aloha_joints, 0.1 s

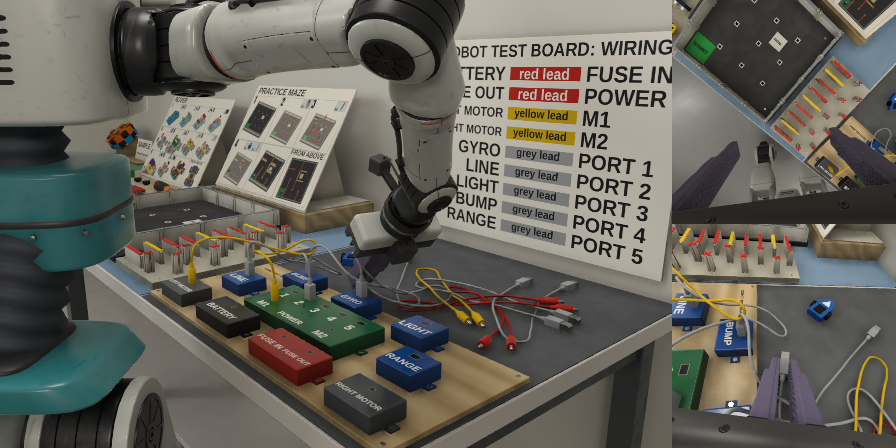R joints 81 132 -123 121 -46 28 94, 245 -444 30, 62 33 -71, 48 -88 1, 13. L joints 122 1 -95 69 -59 97 -111, 439 -43 330, 0 0 -100, 0 -100 0, 128. Torso joints 338. Base. Camera -709 -447 364, 97 4 -25, 4 -100 0
[2.123, 0.020, -1.662, 1.210, -1.026, 1.693, -1.941, 1.00, 1.413, 2.309, -2.153, 2.112, -0.802, 0.485, 1.642, 0.10, 0.338, 0.000, 0.000, 0.000]

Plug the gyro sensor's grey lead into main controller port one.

[2.126, 0.018, -1.660, 1.205, -1.024, 1.697, -1.943, 1.00, 1.343, 2.356, -2.021, 2.168, -0.810, 0.543, 1.653, 0.00, 0.336, 0.000, 0.000, 0.000]
